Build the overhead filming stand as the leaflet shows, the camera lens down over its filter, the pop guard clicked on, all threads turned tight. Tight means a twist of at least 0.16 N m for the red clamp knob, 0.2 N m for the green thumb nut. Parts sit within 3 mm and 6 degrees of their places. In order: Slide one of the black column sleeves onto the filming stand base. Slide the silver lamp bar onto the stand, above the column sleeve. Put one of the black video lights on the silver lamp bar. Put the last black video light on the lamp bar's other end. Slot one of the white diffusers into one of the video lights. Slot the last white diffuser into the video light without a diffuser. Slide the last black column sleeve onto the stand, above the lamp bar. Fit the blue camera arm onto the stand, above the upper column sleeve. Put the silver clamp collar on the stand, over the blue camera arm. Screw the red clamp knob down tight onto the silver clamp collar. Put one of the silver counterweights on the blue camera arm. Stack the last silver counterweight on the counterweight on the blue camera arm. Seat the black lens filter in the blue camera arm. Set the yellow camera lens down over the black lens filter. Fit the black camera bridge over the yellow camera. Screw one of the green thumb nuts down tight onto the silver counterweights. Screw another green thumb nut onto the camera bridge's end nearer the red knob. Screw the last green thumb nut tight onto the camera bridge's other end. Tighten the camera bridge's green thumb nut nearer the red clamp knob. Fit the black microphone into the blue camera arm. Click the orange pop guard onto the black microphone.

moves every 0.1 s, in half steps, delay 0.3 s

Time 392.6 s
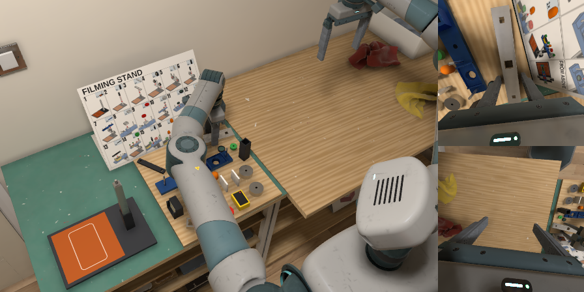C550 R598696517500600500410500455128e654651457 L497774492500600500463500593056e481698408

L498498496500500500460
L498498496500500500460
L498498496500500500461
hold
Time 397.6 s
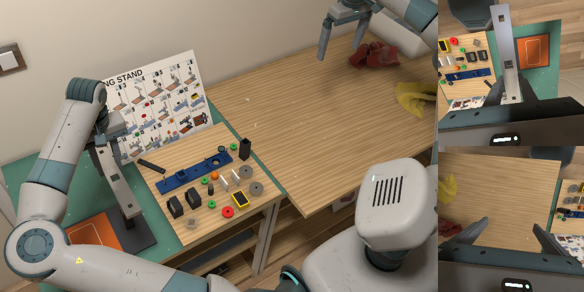C550 R598696517500600500411500455128e654651457 L429717412500600500414500448040e422668329

L501524497
L504536498
L503552497
L503566497
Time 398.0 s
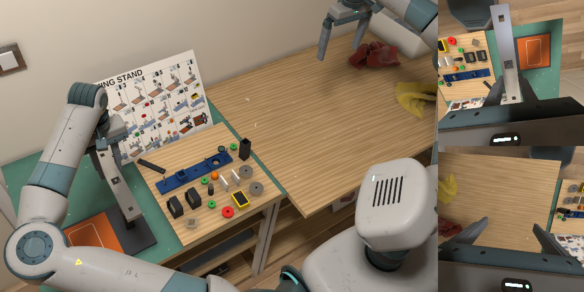C550 R598696517500600500411500455128e654651457 L429720412500600500414500448040e421669329

L503576497e494530500
L503580497e494530502
L503580497e495532504
L503580497e495532504
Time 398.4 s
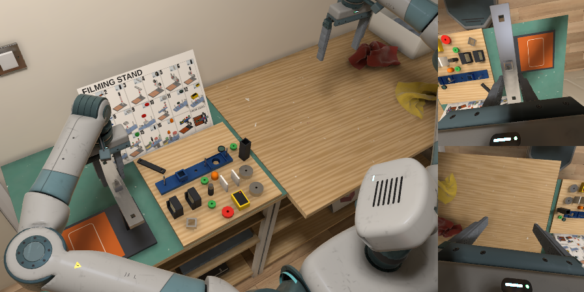C550 R598696517500600500411500455128e654651457 L429731412500600500415500448040e420674328

L503576497
L503570497
L503552497
L503536497
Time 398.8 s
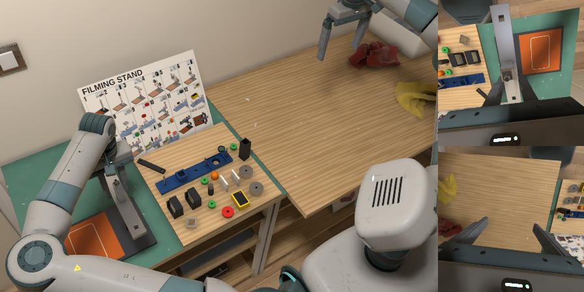C550 R598696517500600500411500455128e654651457 L429746412500600500414500448040e419680327

L503518497
hold
hold
hold
